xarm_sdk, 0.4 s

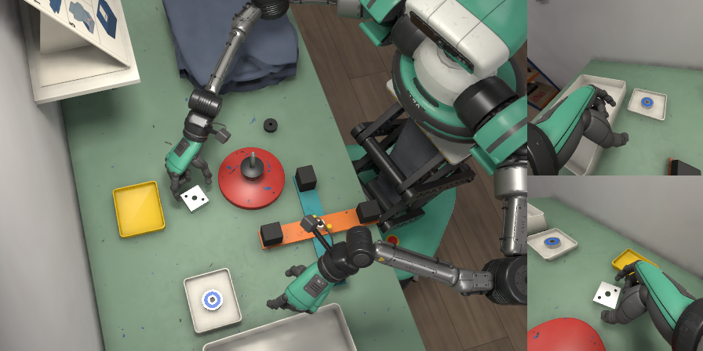R 661 -146 50, -1 42 -91, 100 4 0, 45, tips 15 5 125, 15 88 126, 6 43 72, -10 40 64, -21 39 56. L 636 191 154, 18 -38 -91, -90 -43 0, 40, tips 15 -9 125, 15 -85 126, 6 -43 74, -10 -40 66, -22 -39 60. Camera 879 400 1369, -26 -33 -91, -84 54 5
right.set_servo_cartesian([661.4, -146.1, 50.1, 179.7, -25.0, 92.4])
right.set_gripper_position(402)
right.move_thumb(15.1, 5.4, 124.6)
right.move_index(15.1, 88.2, 125.6)
right.move_middle(6.4, 43.4, 72.3)
right.move_ring(-9.7, 40.3, 63.8)
right.move_little(-21.2, 39.3, 56.2)
left.set_servo_cartesian([635.9, 190.7, 153.5, -179.9, -25.2, -64.6])
left.set_gripper_position(353)
left.move_thumb(15.1, -9.2, 124.6)
left.move_index(15.3, -84.6, 125.7)
left.move_middle(6.2, -43.5, 74.2)
left.move_ring(-9.9, -40.4, 66.0)
left.move_little(-21.7, -38.8, 59.8)

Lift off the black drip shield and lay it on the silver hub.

right.set_servo_cartesian([579.8, -143.2, 101.9, 180.0, -25.0, 92.6])
right.set_gripper_position(408)
right.move_thumb(14.6, 4.9, 124.6)
right.move_index(15.2, 88.2, 125.6)
right.move_middle(6.4, 43.3, 73.5)
right.move_ring(-9.7, 40.3, 65.5)
right.move_little(-21.4, 39.3, 58.9)
left.set_servo_cartesian([635.3, 190.5, 153.4, -179.8, -25.1, -64.7])
left.set_gripper_position(354)
left.move_thumb(15.0, -9.3, 124.6)
left.move_middle(6.2, -43.6, 74.5)
left.move_ring(-9.9, -40.6, 65.4)
left.move_little(-21.5, -38.8, 59.8)
